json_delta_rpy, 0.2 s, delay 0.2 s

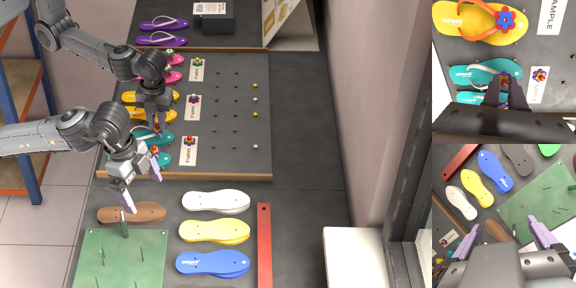R 545 -89 1005, 23 8 -97, 1 -100 -8, 94. L 352 238 873, 0 0 -100, 95 31 0, 20. Base. Camera 1195 -847 2080, -37 62 -69, 87 50 -1

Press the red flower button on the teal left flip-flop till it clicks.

{"left": {"position": {"x": -0.1, "y": -0.3, "z": 12.6}}}
